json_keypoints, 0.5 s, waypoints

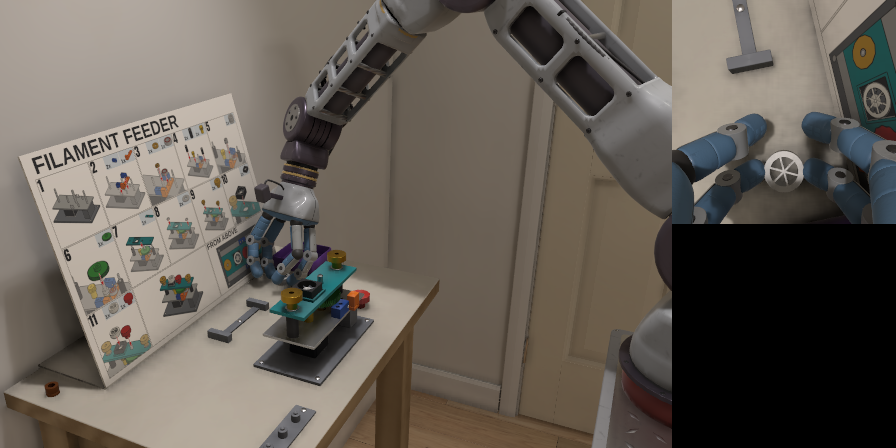R 904 -52 24, 7 42 -90, 98 -18 0, 23, tips 18 -19 147, 18 20 147, -18 21 147, -18 -21 147. Base. Camera 396 762 495, 41 -83 -37, -90 -44 -1
{"arm": {"points": [894.6, -101.9, 132.3, 882.3, -47.8, 23.8, 924.7, -55.5, 23.7], "thumb": [18.2, -18.9, 146.8], "index": [18.4, 20.2, 146.5], "middle": [-18.4, 20.7, 147.0], "ring": [-18.4, -21.5, 147.2]}, "base": [0.0, 0.0, 0.000]}

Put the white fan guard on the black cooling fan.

{"arm": {"points": [894.7, -101.9, 131.0, 894.0, -49.7, 22.5, 913.6, -53.3, 22.5], "thumb": [18.2, -8.5, 142.7], "index": [18.4, 5.6, 141.4], "middle": [-18.4, 5.9, 140.7], "ring": [-18.4, -5.4, 140.9]}, "base": [0.1, 0.0, 0.000]}
